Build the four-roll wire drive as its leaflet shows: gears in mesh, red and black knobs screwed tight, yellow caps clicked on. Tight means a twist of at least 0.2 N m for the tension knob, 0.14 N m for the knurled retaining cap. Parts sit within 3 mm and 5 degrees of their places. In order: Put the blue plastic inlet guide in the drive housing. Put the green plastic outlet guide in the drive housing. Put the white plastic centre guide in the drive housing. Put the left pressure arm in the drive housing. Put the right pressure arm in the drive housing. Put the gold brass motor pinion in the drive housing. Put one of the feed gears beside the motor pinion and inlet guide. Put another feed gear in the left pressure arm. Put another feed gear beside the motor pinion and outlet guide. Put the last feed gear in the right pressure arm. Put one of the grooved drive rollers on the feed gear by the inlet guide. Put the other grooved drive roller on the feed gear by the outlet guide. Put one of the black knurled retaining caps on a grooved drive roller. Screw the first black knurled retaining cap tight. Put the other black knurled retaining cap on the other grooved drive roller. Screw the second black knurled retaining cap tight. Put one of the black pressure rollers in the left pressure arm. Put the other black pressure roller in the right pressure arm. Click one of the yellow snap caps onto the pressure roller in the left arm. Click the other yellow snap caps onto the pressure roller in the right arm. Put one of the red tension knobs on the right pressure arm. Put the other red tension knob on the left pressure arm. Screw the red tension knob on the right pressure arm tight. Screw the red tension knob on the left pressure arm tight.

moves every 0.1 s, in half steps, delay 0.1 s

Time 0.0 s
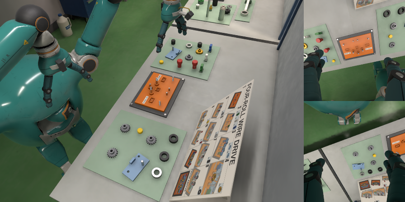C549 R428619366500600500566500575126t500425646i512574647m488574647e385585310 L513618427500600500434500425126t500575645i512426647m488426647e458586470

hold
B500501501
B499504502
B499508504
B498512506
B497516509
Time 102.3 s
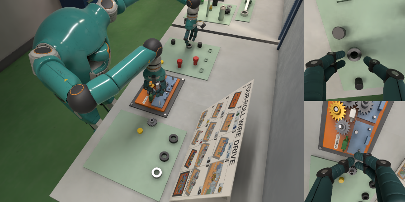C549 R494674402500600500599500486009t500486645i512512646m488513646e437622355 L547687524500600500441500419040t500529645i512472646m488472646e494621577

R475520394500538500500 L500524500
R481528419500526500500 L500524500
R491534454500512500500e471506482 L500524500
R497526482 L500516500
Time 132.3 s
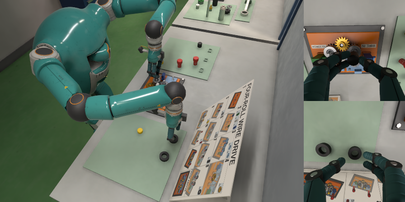C549 R512683362500600500531500595038t500472645i512527647m488527646e438629356 L495673443500600500548500588017t500517645i512484647m488482646e513619516

R501522502 L498502501
R501544502t500499500 L498506501
R500550500 L498512501
R500542500 L498514501
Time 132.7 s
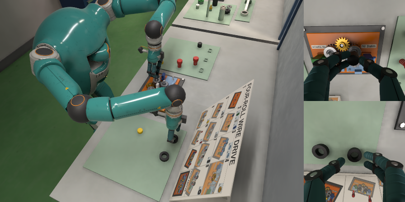C549 R512689362500600500531500595041t500471645i512528647m488529646e438633356 L495674443500600500548500588017t500517645i512484647m488482646e513620516

R500524500e500504500 L501516502
L501516502
L500510500
hold
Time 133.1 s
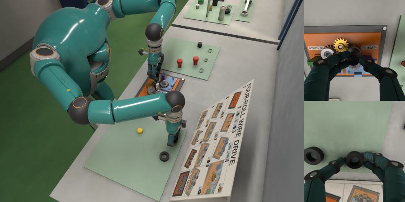C549 R512693362500600500531500595041t500471645i512528647m488529646e438633356 L495677443500600500548500588017t500517645i512484646m488483646e513621516

hold
L499504498500546500500
L499504498500594500500
L501504497501612502500
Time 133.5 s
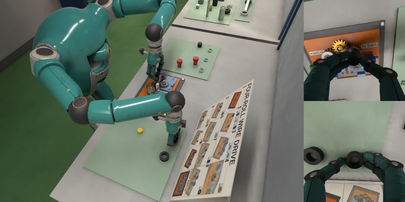C549 R512693362500600500531500595041t500471645i512528647m488529646e438633356 L495677443500600500574500567017t500518645i512485646m488483646e513622516

L501504497501614502500
L499504498500616500500
L499504498500616500500e500504496
L499504498500616500500
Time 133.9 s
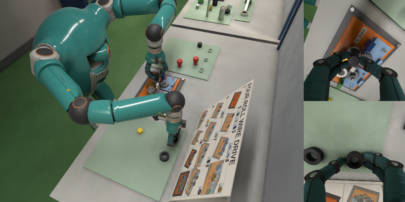C549 R512693362500600500531500595041t500471645i512528647m488529646e438634355 L496677442500600500599500489017t500517645i512485646m488483646e513624515

L498504496501616502500
L499504498501614502500
L497504499501614502500
L497504499498614501500
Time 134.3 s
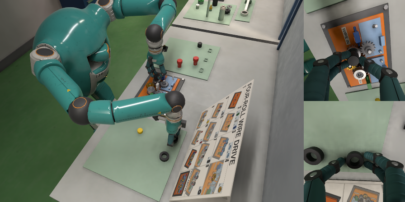C549 R512693362500600500531500595041t500471645i512528647m488529646e438634355 L496677442500600500557500418017t500517645i512484646m488483646e513625515

L497504499499616503500
L496504500501614502500e499502498
L496504502500616500500
L496504502500616500500
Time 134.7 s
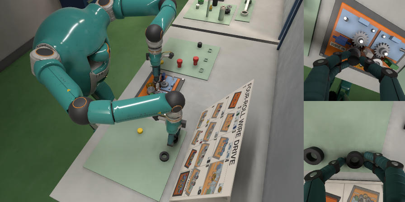C549 R512693362500600500531500595041t500471645i512529647m488529646e438633356 L495678442500600500476500403017t500517645i512484646m488483646e513626515

L496504502501614502500
L498504501501614502500
L499504503501616502500
L499504503501616502500
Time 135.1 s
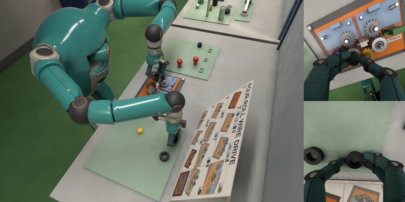C549 R512693362500600500531500595041t500471645i512528647m488529646e438633356 L495678442500600500411500454017t500517645i512484646m488483646e513628514

L499504503501614502500
L500504504500614500500
L502504504500616500500
L501504502501614502500
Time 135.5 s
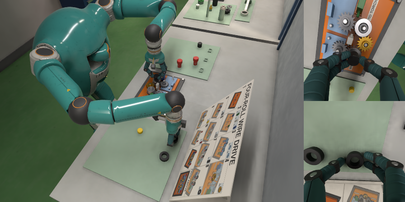C549 R512693362500600500531500595041t500471645i512528647m488529646e438633356 L495678442501600500407501537017t500517645i512484646m488483646e514629514

L501504502501614502500e501500502
L503504501501614502500
L503504501501614502500m500506499
L503504501501616502500
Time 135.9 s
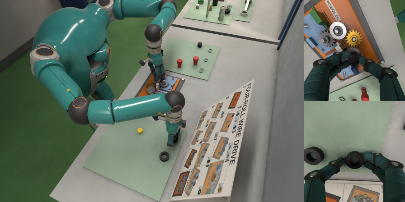C549 R512693362500600500531500595041t500471645i512528647m488529646e438634355 L495678443500600500466500594017t500517645i512484646m488483646e514629515

L503504501500608500500
L502504499500568500500
hold
hold
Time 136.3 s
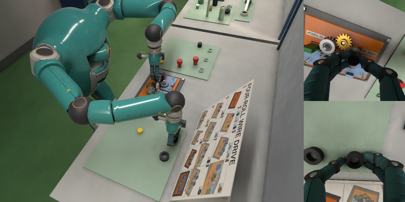C549 R512693362500600500531500595041t500471645i512529647m488529646e438634355 L495678443500600500516500599017t500517645i512484646m488483646e514630515

hold
L500500500
hold
hold
hold
L500500500
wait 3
L500502500t500493498i500506498m500505499
L500504500500490500500t500498499i500502499m500501499
L500506500500452500500t500501500i500499500m500499500
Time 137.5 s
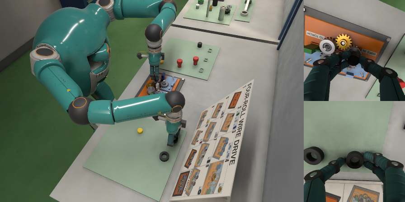C549 R512693362500600500531500595041t500471645i512529647m488529646e438633355 L495678443500600500514500599018t500518645i512484646m488482646e514630515

L500504500500410500500t500502500i500498500m500498500
L499504498500390500500t500503500i500496500m500497500
L499502498500388500500
L499500498502388499500i500497500
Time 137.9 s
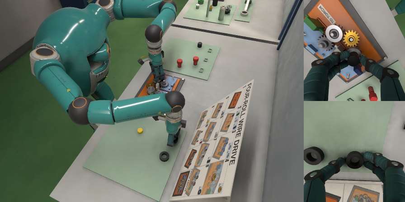C549 R512693362500600500531500595041t500471645i512528647m488529646e438634355 L495678443500600500443500582024t500521645i512481646m488480646e514630515

L500498500502388499500t500501500
L499500498499388498500
L499500498499388498500t500501500
L500500500500388500500
